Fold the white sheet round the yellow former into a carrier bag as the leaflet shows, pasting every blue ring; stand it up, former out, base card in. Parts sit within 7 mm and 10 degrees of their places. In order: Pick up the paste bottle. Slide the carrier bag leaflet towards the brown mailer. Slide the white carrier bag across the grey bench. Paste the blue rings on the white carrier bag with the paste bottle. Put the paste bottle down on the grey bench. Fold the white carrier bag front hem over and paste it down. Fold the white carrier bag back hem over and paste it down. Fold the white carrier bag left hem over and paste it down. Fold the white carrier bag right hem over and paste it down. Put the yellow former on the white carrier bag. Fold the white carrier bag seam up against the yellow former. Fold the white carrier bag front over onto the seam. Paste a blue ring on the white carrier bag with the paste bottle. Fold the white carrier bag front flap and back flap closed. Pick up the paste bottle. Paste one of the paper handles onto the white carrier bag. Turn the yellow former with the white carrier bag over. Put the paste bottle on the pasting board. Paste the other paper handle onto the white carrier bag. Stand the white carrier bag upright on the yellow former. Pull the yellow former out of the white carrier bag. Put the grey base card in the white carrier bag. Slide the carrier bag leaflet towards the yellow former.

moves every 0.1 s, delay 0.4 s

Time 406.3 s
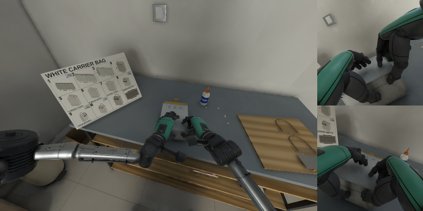C542 R529615337460583539512463592024t515521625i515575626m506544571r490541563l479540557e583604222 L520616340543577546482558421078t513496625i521403625m504403625r487403621l473402606e413569286 E500534

Rt500501500 L500502501t500503500
Rl500499501 Lr500502501
Ri500497500 Lm499502500
Lr499503501
R500503500
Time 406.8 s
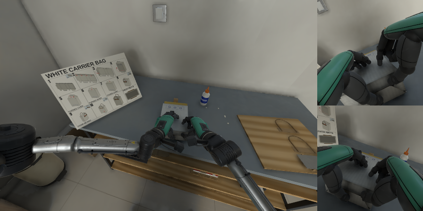C542 R529615337460583539512463592024t515521625i515576626m506544572r490541564l479540558e584604222 L520617341544582537481549415086t515503624i521403625m504402625r488401621l473402606e413566288 E500534

R500497497 Lm500502501
R499490494498501500500t499500500i500498500m500500501e504499501 Lt500499501
R499483499494500500500t499492501i499506501r500499501e505499515 Lr499503500
R500480506489500500500t500477501i500521501m500500501l501500501e504500531 Lm500502500
R501480512487500499500t500470499i500529498m500500501r500500502e501499540 Li500501500m500501500l500502501
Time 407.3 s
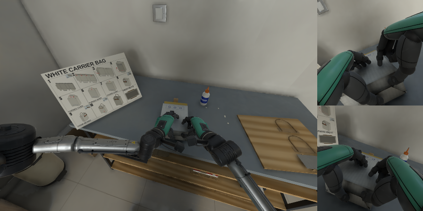C542 R529615336461583539513463592023t515521625i515575626m506544572r490541564l478539558e584604221 L520617341544581537481549415087t515504624i521403625m504403625r488402622l473402606e413566287 E500534

R500484515486500499500t501476497i501522496 Lt500492501i500504501m500502500r500506500l500505502
R500488519487500499500m500500501 Lt500485501i500507501m500504500
R500493521487499500500 Lt500482501i500508501m500504500
R500495524487499500500 Lt500491501i500504500m500503500
R500497525487500499500 Lt500498500i500499499r500507501l500501501
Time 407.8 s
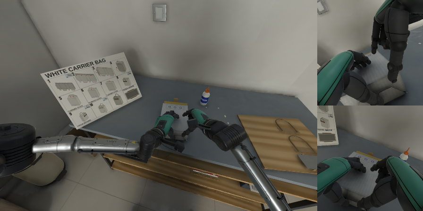C542 R529605340462590521513483598068t515490624i515602625m506544574r491540566l479539559e584603236 L520617341544581538481549415082t515501625i521406626m504403625r488403621l473406607e413566287 E500534

R501498526487500499500 Lt500499500
R501498527487500499500 Lt500499500l500502501
R500498527487500499500 Lt500500499i500499500r500508501
R500498526487500499500 Lt500501499i500499500
R500499526488500499500 Ll500501500
